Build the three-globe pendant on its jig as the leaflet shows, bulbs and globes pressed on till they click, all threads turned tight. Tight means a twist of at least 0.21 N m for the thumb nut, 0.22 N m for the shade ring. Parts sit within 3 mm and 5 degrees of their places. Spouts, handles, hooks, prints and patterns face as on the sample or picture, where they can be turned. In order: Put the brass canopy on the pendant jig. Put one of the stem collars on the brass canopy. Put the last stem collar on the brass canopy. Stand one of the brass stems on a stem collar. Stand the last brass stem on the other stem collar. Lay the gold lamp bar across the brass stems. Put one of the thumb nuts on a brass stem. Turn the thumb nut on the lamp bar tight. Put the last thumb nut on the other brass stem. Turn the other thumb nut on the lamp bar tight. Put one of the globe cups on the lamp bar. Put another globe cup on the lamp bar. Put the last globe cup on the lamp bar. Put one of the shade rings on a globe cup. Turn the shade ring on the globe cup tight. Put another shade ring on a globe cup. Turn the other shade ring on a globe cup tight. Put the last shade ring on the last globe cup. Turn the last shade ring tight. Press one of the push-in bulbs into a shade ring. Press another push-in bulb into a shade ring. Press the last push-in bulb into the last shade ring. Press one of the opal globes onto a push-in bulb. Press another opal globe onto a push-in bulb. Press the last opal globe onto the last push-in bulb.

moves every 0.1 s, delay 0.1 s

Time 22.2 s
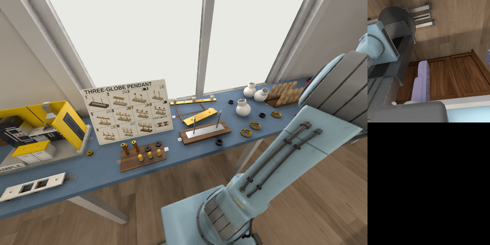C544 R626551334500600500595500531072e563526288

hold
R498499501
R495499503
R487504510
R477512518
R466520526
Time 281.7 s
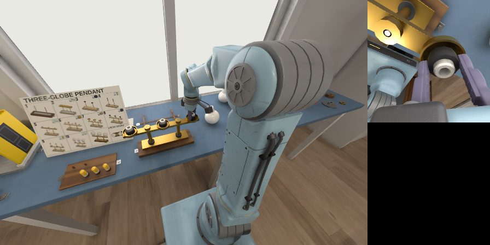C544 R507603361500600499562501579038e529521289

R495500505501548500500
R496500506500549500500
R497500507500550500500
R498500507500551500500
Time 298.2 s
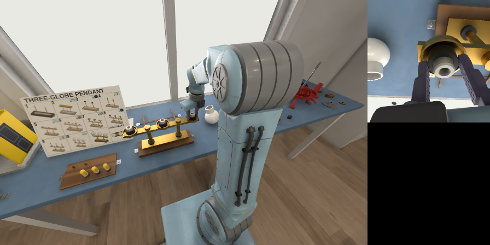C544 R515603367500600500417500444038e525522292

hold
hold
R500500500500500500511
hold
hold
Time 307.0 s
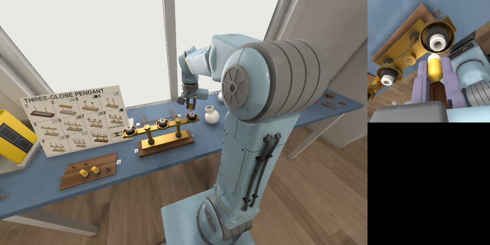C544 R508591365499600500598501482016e528521288

hold
R500500500
hold
hold
R499502499500500499500
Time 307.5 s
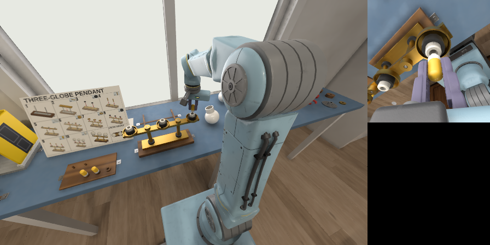C544 R509592365499600500598501482016e528521288

R499504499
R499506499
R500506500
R500507500
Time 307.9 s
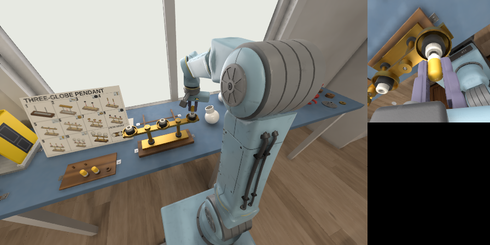C544 R509594365500600500598500482016e527521289

R500507500
R500506500
R500505500
R500506500
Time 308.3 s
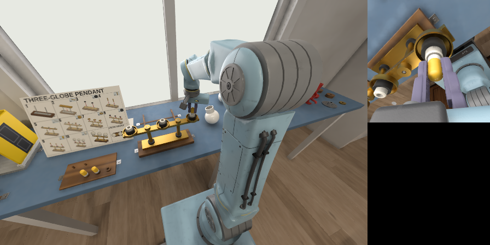C544 R509596365500600500598500482016e527522290

R500508500
R500509500500500501500
R500511500
R500513500
R499513500
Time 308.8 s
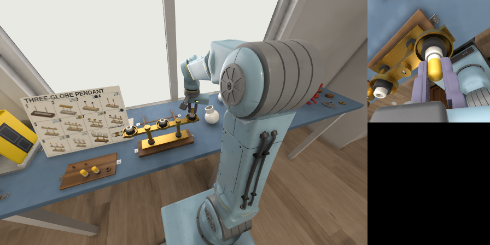C544 R509596365500600501598500482016e527522290

R499514500
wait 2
R500509500
R500505500
R500502500500500500500
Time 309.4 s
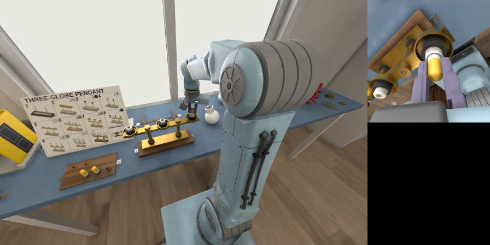C544 R509596365500600501598500482016e527522289

R500500500
R500499500
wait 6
R500499500500500500510
hold
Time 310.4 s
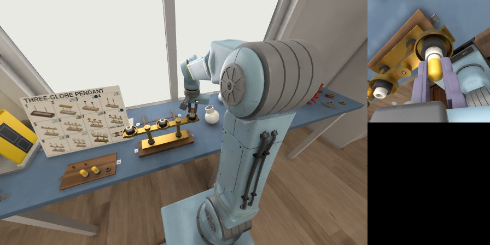C544 R509596365500600501598500482016e527521289

R500499500
hold
hold
R499500501
R498500501
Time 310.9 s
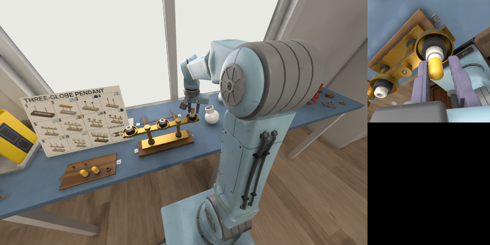C544 R508596365500600501598500482026e527521289

hold
hold
hold
R500493500
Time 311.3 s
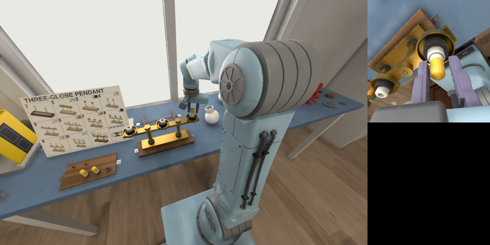C544 R508596365500600501598500482026e527522289

R498484499
R492474496500499500500
R483467491500497500500
R469467484500495500500
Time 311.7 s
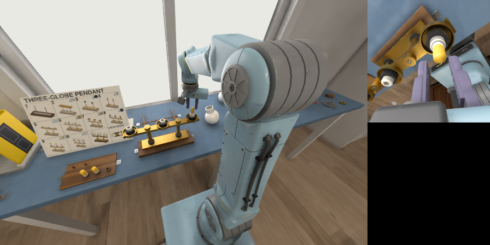C544 R504586363500600501599500484026e527521286

R456473478500495500500
R448481474500494500500
R446487472499493500500
R445494471499492500500
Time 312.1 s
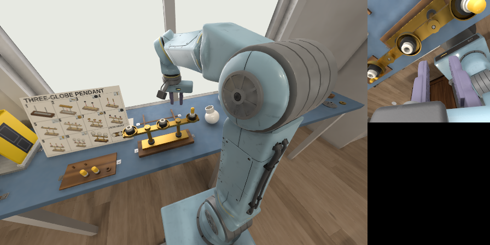C544 R483576353500600501600500493026e525521283

R444500472500492500500
R445505472500492500500
R445508472500491501500
R446513472499491501500
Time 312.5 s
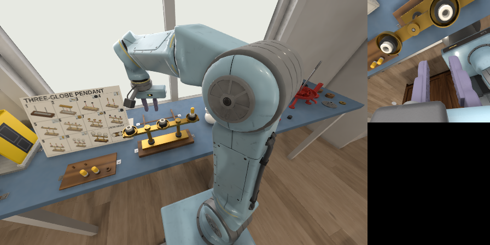C544 R459578341500600501600500506026e519522285

R447516472499492500500
R448520473500492500500
R449523474500492501500
R451526475500492501500
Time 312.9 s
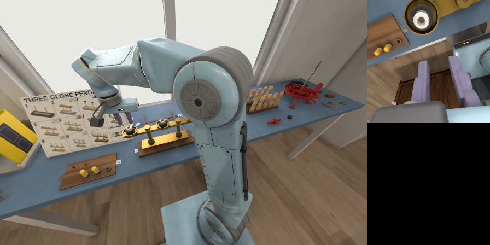C544 R436586329500600500598500518026e507525291

R452530476500492500500
R453532476500493500500
R454536476500493501500
R457539478500494501500
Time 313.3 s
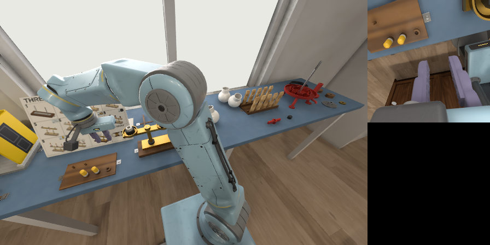C544 R415600319501600500596499529026e491532295

R460541480500495501500
R466542483500497500500e466523509
R473541487
R483532493
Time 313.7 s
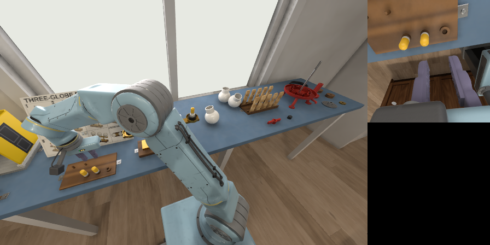C544 R400618311501600500594499533026e476542298

R493520496
R499509499
hold
hold
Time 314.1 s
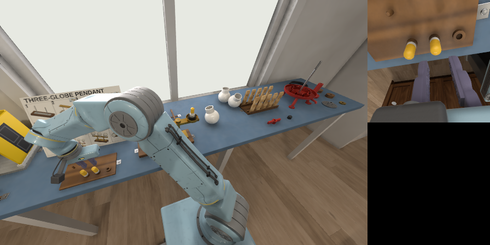C544 R398624310501600500594499533026e473544299

hold
hold
R500505500
R499512500
R499522500
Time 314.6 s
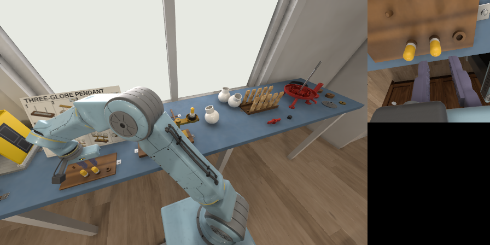C544 R398626310500600500594499533026e473545299

R500528500500500501500
R500525500
R500516500
R502507500
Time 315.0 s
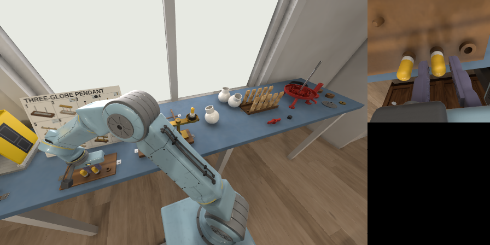C544 R398636310500600500594500533026e470548301

R503502501
hold
hold
R500500500500500500474
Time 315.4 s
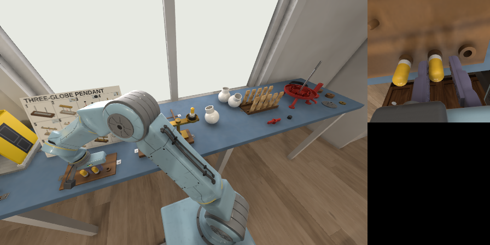C544 R399637310500600500594500533026e471548301

hold
hold
hold
hold
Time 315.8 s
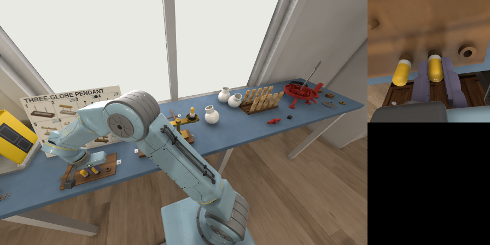C544 R399637310500600500594500533017e470548301

hold
hold
hold
R500492500
R501483500
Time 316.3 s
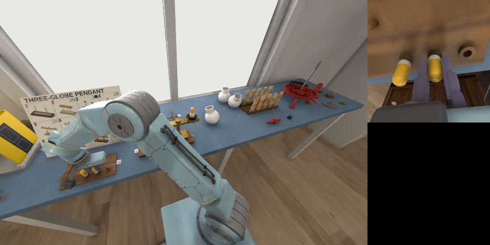C544 R399636310500600500594500533016e471547301

R504475502
R509470506
R520463512
R529457517
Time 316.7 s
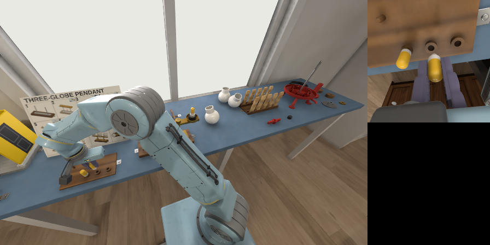C544 R402625312499600500594500533016e478541299

R536455521
R540457522500500499500
R543459524
R544462526
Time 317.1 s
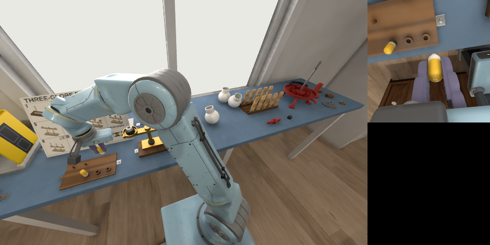C544 R418606321499600500594500533016e495531297

R546466528
R548470529
R550476529
R551481530
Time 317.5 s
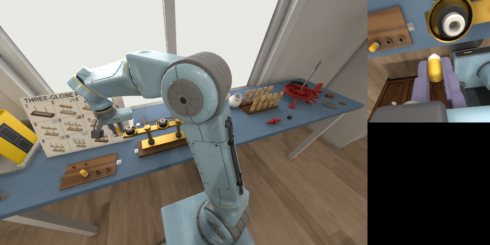C544 R438591333499600500594501533016e510525292

R554487532
R554494532
R550504529
R544511526
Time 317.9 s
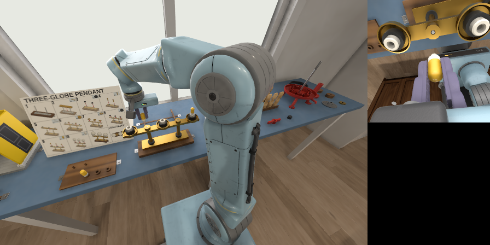C544 R462587346499600500594501533016e519522289

R530513518
R516512510
R506507504
hold
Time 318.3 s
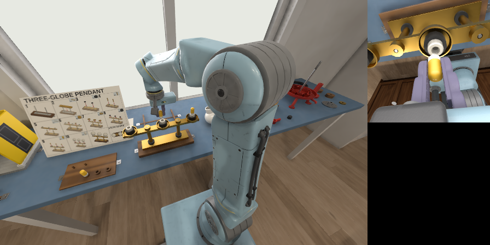C544 R473592353500600500594500533016e521522290

hold
R499500499
hold
R499501500
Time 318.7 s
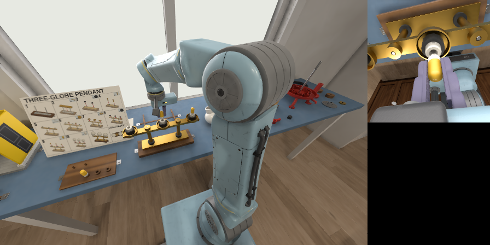C544 R473592353500600500594500533016e521522290

R499503500
R499505499
R499506499
R500507500
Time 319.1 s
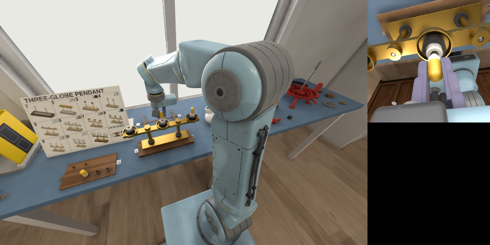C544 R473594353500600500594500533016e521522290

R500507500
R500507500
R500506500
R499505500
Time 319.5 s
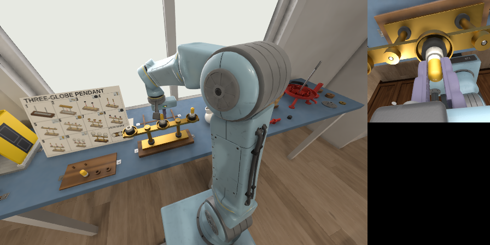C544 R473596353500600500594500533016e521522291

R499507500
R499509500
R499511500
R499512500
R499513499499500501500
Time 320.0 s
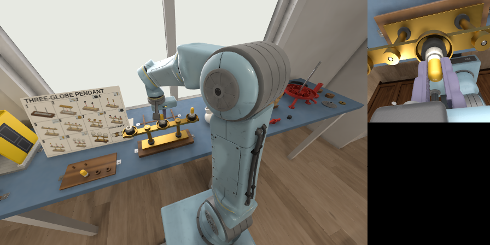C544 R473597353500600501594500533016e520522291

R499514499
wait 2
R499510500
R499505500
R499502500500500500500
R499500500
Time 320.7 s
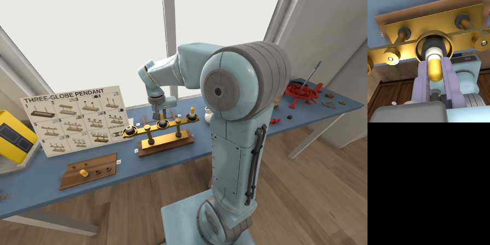C544 R473596353500600500594500533016e521522290

R499499500
hold
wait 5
R499494500
R499490500
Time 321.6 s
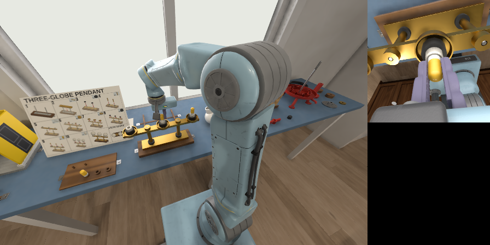C544 R473596353500600500594500533016e521522290

R499485500
R499487500
R500495500
hold
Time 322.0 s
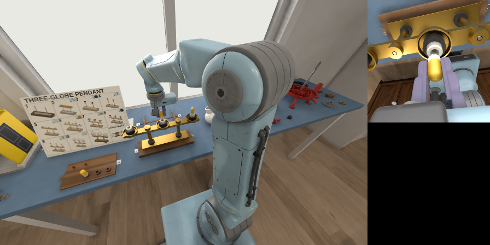C544 R473592353500600501594500533016e521522289

hold
hold
R500501500502500501500
R501503499503500501500
R501504499504500501500
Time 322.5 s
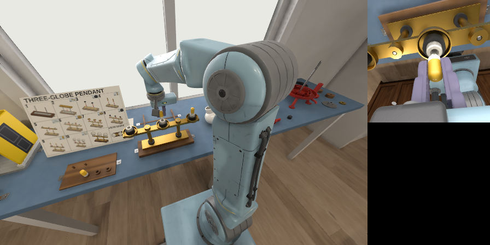C544 R473592353499600503594500533016e522522288

R500506500503500501500
R500508500502500501500
R500509500
R500508500
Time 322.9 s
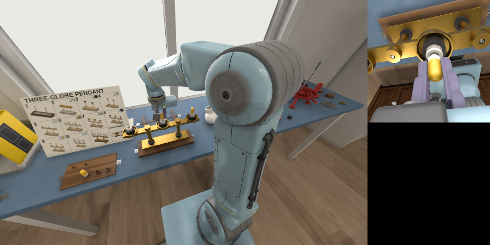C544 R473595352498600506594500533016e522522287

R500506500
R500505500
R500507500
R500508500499500501500
R500510500
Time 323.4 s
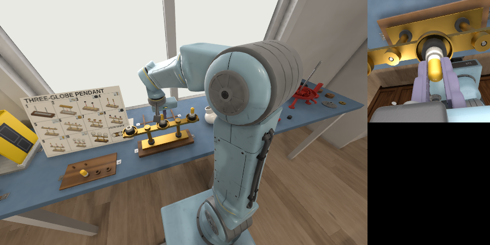C544 R473597353497600507594500533016e522522288

R500511500
R500513500
hold
hold
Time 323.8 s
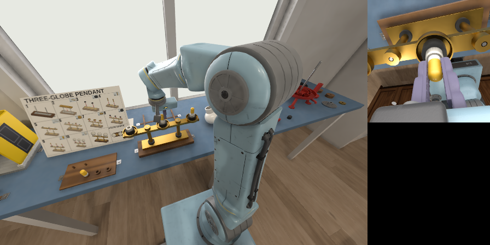C544 R473597353497600507594500533016e522522288

hold
R500509499
R500505499
R500502500500500500500
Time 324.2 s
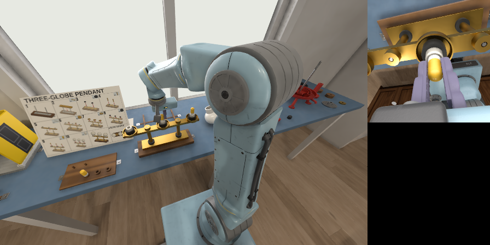C544 R473596353497600507594501533016e522522287

R500500500
hold
R500499500
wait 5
R500499500500500500511
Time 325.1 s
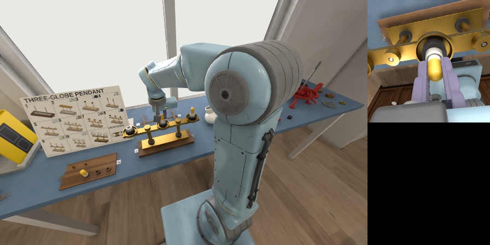C544 R473597353497600506594500533016e522522288

hold
hold
hold
R500500500
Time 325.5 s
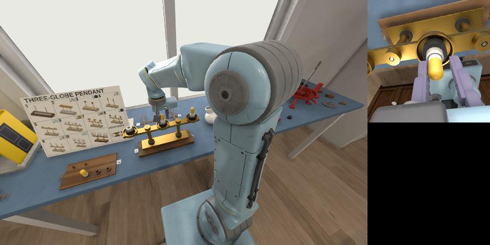C544 R473596353497600506594501533027e522522288

R498500499
hold
hold
R499500500
hold
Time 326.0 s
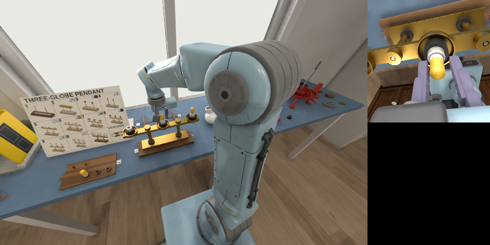C544 R472596352497600507594500533027e522522288

hold
R500493500
R499485499
R493474496500499500500
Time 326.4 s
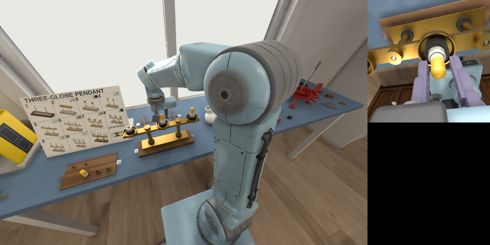C544 R472594352497600506594500533027e522521287

R485466491500498500500
R470468483499497500500
R456475476499496499500
R448487472499496499500
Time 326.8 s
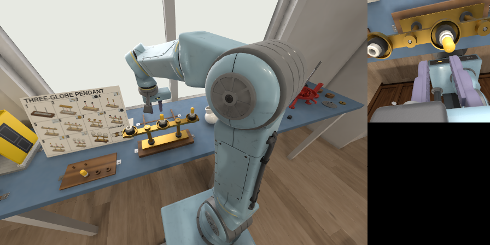C544 R463581347497600506593501536027e519522287

R446497470499496499500
R447506470499495499500
R446513470498495500500
R449518471498495500500
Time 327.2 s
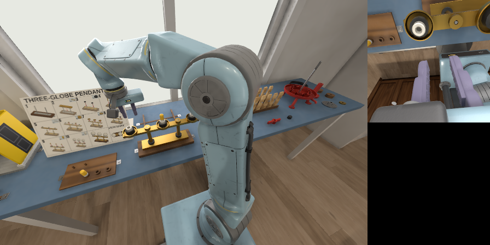C544 R439581334499600504590499543027e508525292

R451523472499495500500
R451528472499494500500
R453531473499495500500
R455534476499496500500e463522512
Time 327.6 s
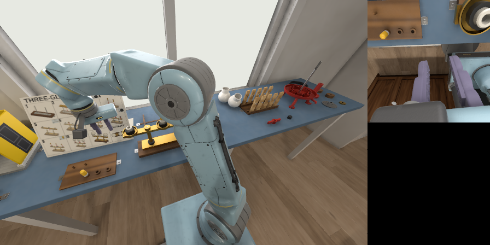C544 R417591322499600502587500550027e493532296

R457537476499495500500e462524510
R459540478499496500500
R461542478499496500500
R466541481
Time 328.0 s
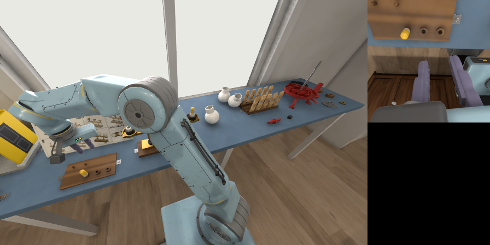C544 R399607312500600501584499555027e476543299

R472539484
R482529490
R490518496
R496508499
